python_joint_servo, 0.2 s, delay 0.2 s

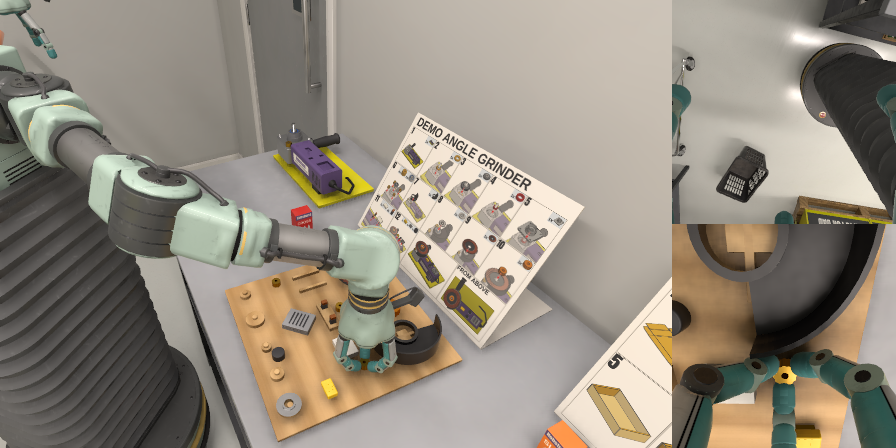R joints 91 120 -115 64 -102 81 -96, -8 -786 26, 0 0 -100, -97 -24 0, 12, tips 0 -13 146, 13 7 146, -13 8 146. L joints 115 48 -83 115 -112 133 -68, 392 226 338, 0 0 -100, 0 -100 0, 142, tips 0 82 147, 71 -41 147, -71 -41 147. Torso joints 401. Base. Camera -449 -882 663, 75 25 -61, 32 -95 0
right.servo_j([1.587, 2.101, -2.003, 1.111, -1.785, 1.405, -1.668])
right.gripper.move(0.012)
right.move_thumb(0.000, -0.013, 0.146)
right.move_index(0.013, 0.007, 0.146)
right.move_middle(-0.013, 0.008, 0.146)
left.servo_j([2.005, 0.845, -1.454, 2.009, -1.960, 2.317, -1.179])
left.gripper.move(0.142)
left.move_thumb(0.000, 0.082, 0.147)
left.move_index(0.071, -0.041, 0.147)
left.move_middle(-0.071, -0.041, 0.147)
torso.move(0.401)
base.move(0.000, 0.000, 0.000)

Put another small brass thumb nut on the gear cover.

right.servo_j([1.511, 2.115, -1.918, 1.144, -1.783, 1.442, -1.670])
right.gripper.move(0.000)
right.move_thumb(0.000, -0.005, 0.143)
right.move_index(0.002, 0.001, 0.141)
right.move_middle(-0.003, 0.002, 0.141)
